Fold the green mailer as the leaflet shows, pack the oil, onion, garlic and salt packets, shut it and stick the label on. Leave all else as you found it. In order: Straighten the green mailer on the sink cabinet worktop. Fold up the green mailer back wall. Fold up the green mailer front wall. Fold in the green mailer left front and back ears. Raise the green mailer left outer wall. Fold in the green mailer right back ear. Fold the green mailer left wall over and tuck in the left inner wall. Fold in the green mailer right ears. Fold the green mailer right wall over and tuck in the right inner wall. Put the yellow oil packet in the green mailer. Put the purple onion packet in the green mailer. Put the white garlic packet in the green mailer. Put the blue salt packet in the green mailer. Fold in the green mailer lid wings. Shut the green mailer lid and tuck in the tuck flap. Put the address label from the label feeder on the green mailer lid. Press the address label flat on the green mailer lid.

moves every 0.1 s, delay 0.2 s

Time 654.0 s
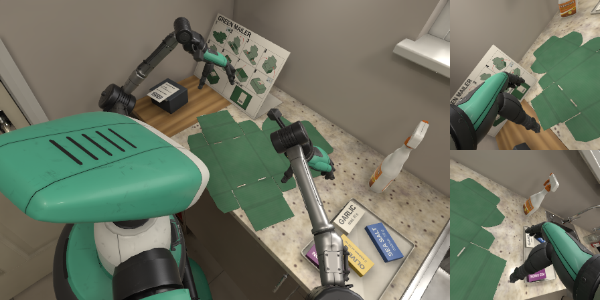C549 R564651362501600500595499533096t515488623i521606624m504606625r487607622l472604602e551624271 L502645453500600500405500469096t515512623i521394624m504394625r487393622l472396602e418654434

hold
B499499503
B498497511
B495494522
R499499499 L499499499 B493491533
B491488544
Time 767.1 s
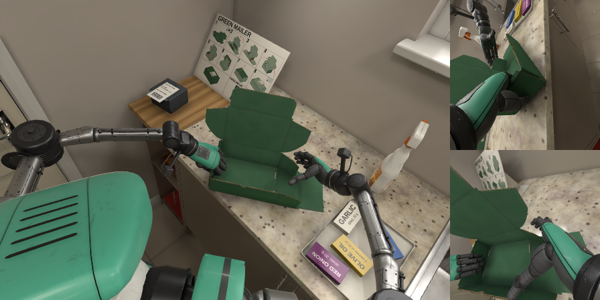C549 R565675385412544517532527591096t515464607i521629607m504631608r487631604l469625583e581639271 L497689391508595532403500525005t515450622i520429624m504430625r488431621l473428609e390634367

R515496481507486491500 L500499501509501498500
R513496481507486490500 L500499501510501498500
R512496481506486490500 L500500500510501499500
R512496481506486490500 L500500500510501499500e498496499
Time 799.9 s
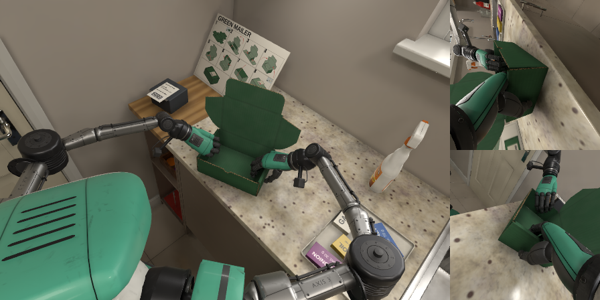C549 R545691386489599505411488543031t515539624i521586625m504583626r488581622l473579610e578633295 L497691416534577554420493560003t517463624i522443626m503446624r487449621l473448609e391642367

Rt505532481r500494499
Rt505532481i500482497m500489498r500494499
Rt504531482r500494500l500499500
Rr500494500
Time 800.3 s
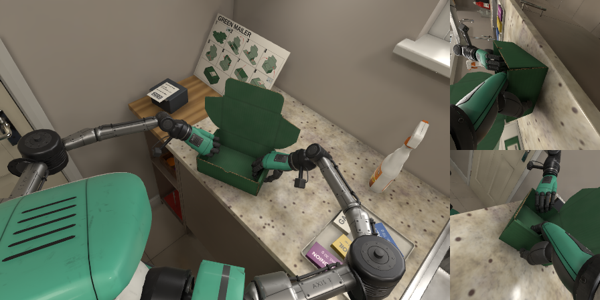C549 R545691386489599505411488543019t516544622i521578625m504579624r487578621l473579609e579633295 L497691416534577554420493560003t517463624i522443626m503446624r487450621l473448609e391642367

Ri499486498l500499500
hold
Rm500494499r500499500l500499500
hold
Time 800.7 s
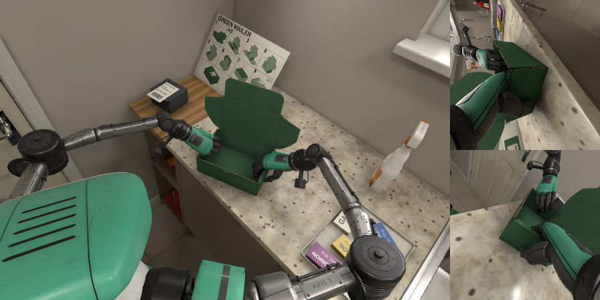C549 R546691386489599505411488543016t515545622i521575625m504576624r487576621l473578609e579633294 L497691416534577554420493560003t517463624i522443626m503446624r487450621l473448609e391642367

R499500502501500502500l500499500
R499500502502500504500r501497500
R499500502502501504500t504532482i500485497m500491498r501494499l500499500
hold
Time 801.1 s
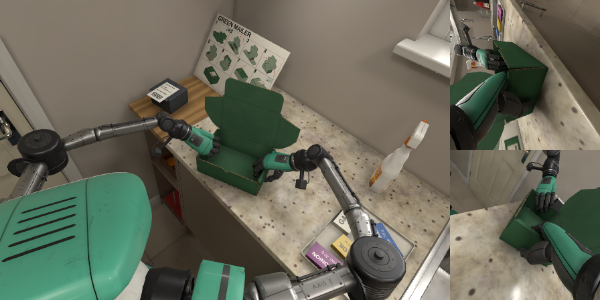C549 R546691386486599507411485543015t515545622i521576625m504576625r487576621l473578609e579634294 L497691416534577554420493560003t517463624i522443626m503446624r487450621l473448609e391642367

Rr500494499l500498500
Rm500493498
Rl500498500
Rr500498500l500498500
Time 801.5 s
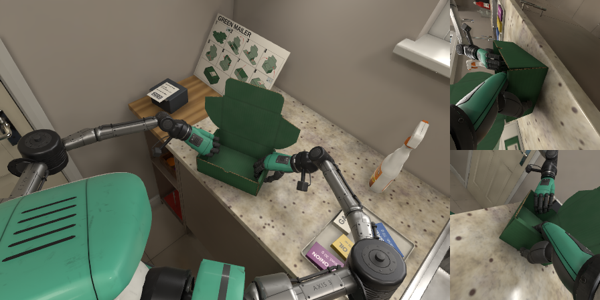C549 R546692386485599507411484543012t516546622i521573625m504574624r488574621l473577609e579634293 L497691416534577554420493560003t517463624i522443626m503446624r487450621l473448609e391642367

Rm500495499
Rt504530482l500499500
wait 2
R498500503501500504500
R498500502502500506500
hold
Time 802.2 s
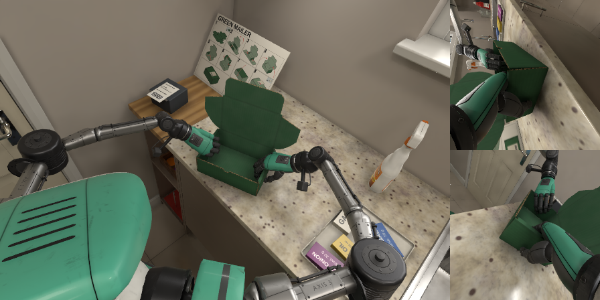C549 R546692386485599507411483543012t516546622i521573625m504574625r488574621l473576609e579634293 L497691416534577554420493560003t517463624i522443626m503446624r487450621l473448609e391642367

R498498503501501503500r500499500
R498498503
Lt504470486m501507496r501505498
hold
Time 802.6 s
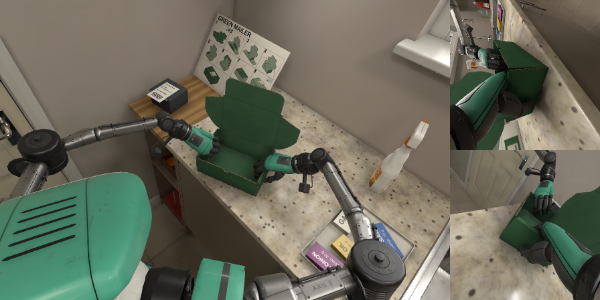C549 R546692386482598509411480541011t516546622i521573625m504573625r488574622l473577609e579635293 L497691416534577554420493560003t516463624i522443626m503446624r487449621l473448609e391642367

hold
Rt503530483
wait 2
R498500503499502499500
R497501503498502496500r500500499
R496501503497501495500t503529483
R496502503497501495500r500497499
R496503503497500494500r501495499e497491508
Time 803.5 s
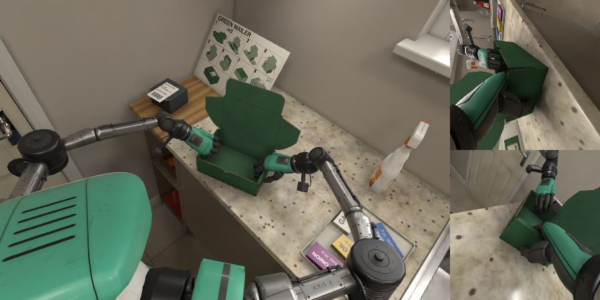C549 R546692386486599507411484543011t516547622i521573625m504573625r488574621l473577609e579634294 L497691416534577554420493560003t516463624i522443626m503446624r487449621l473448609e391642367

R496504503497500493500l500501500e497493508
R496506503496500492500r500497500e497495507
R496507503496500492500r500498500e497496507
R496508503496500492500l500499500e496495509
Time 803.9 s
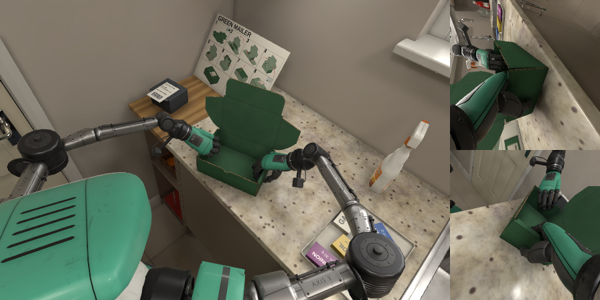C549 R546692386494600503410494544011t516547623i521572624m504573624r488572620l473576609e578631296 L497691416534577555420493560003t516463624i522443626m503446624r487449621l473448609e391642367

R497509502496500493500r500499500e496495510
R497509502497500495500t505530481m500495499r500501501
Rr500502501l500501500
hold
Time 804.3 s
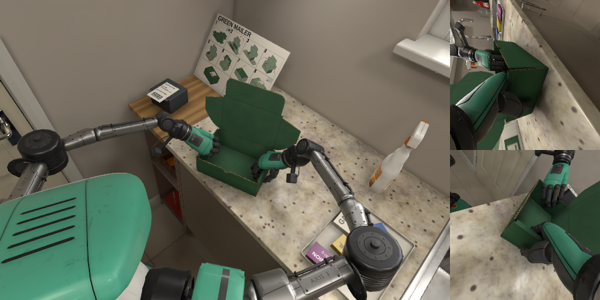C549 R546693386504600498410505544009t516548622i521571624m504572624r488572621l473576609e577629298 L497691416534577555420493560003t516463624i522443626m503446624r487449621l473448609e391642367

hold
Rt504527483l500499500
R496506503499499500500t504525485i500492498m500498499 Lr502506497
R496502503500500503500t502519490i500496499m500499500
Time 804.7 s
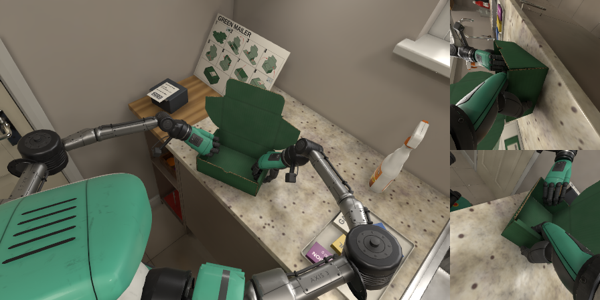C549 R546693386506600498411507544005t516550621i521570624m504571624r488574622l473577609e577629299 L496691416534577555420493560003t516463624i522444626m503446624r487449621l473448609e391642367

R496497503502500505500t502514493i500498500m500501500l500501500
R497494503505499503500t501511494i499500500m500501500
R497492503507499500500t501510495i500501500m500502500
R497493503508499499500t500508496i500501500
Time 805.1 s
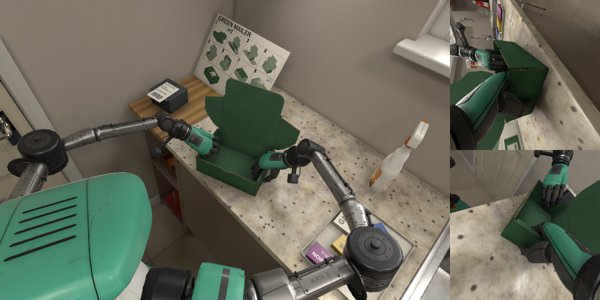C549 R546692386502600501410501544007t516550621i521571624m504572624r488574622l473576609e578630297 L496691417534577554420493560003t516463624i522444626m503446624r487450621l473448609e391642367

R497496503509499497500t500507497i500502500
R497497503509499496500t500506498m500501501
R498497503509499496500m500501501
R499497504509499496500t499508497m500500501r500498500l499499500
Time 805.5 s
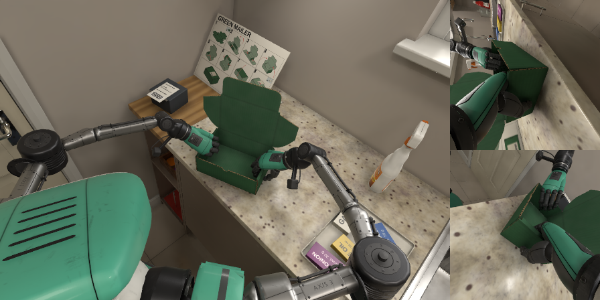C549 R546690386505599512410500543010t517548622i521573624m504573624r488574622l473577609e579631293 L496691417534576555420493560003t517463624i522444626m504447624r488450621l473448609e391642367

R499498504507499497500t499509497i500499500m500498500
hold
Rr500498500l500499500
R500501501500500500500t499510497i500499501 L500501501500500500500
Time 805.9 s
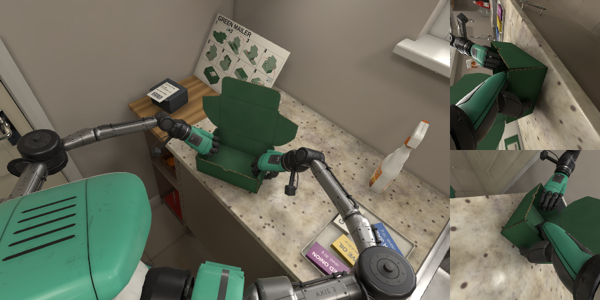C549 R546689387511597522409500542010t517548623i521573624m504573625r488572622l472576609e580631289 L496691417534576555420493560003t517463624i522444626m504447624r488450620l473448609e391642367

Rm500499500
Ri500499500l500499500
Rt500509497i500498499m500498499r500497499
hold
